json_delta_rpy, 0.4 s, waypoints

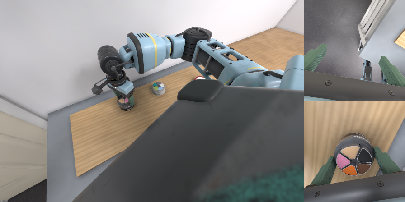R 478 -172 856, -1 -1 -100, 98 19 -1, 77. L 359 318 998, -1 0 -100, 0 -100 0, 110. Base. Head -46 54. Camera 180 -52 1251, 41 -42 -81, -72 -70 0

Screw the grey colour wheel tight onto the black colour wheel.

{"right": {"position": {"x": 0.1, "y": 0.1, "z": -7.2}, "rotation": {"roll": 0.0, "pitch": 0.0, "yaw": -8.3}, "grip": 0.61}, "left": {"position": {"x": 1.2, "y": 0.1, "z": -0.2}, "rotation": {"roll": 0.1, "pitch": -0.4, "yaw": 0.0}}, "base": {"forward": 0.4, "left": -0.1, "turn_left": 0.0}}
